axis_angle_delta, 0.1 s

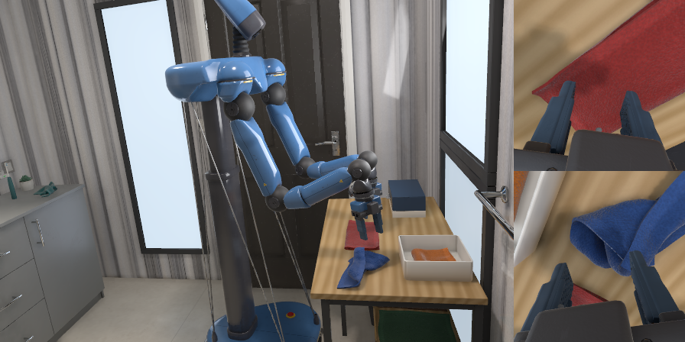R 528 -257 118, 14 -1 -99, -71 -70 -9, 58. L 504 8 85, 1 1 -100, -69 -72 -1, 46. Base. Camera 639 -1604 712, -34 91 -25, 94 32 -11

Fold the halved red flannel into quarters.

right position: -0.2 -1.4 0.2; rotation: -0.25 -0.05 0.97 8.3; gripper: 6.2
left position: -0.4 -2.6 -0.5; rotation: 0.10 -0.06 0.99 7.9
base: 0.0 0.0 0.0
